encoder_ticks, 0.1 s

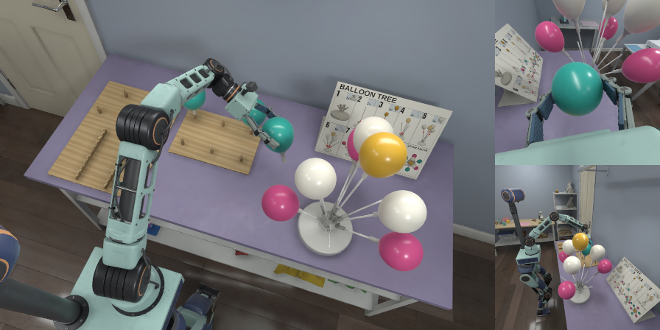R joints -7 46 -13 74 -52 82 97, 577 -251 310, -20 -86 -47, -95 5 31, 96. Torso joints 377. Base. Camera -66 -295 1225, 48 10 -87, 28 -96 5
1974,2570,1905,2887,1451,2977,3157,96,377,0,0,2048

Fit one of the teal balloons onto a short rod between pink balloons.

1988,2576,1874,2895,1406,2959,3128,91,377,0,0,2048
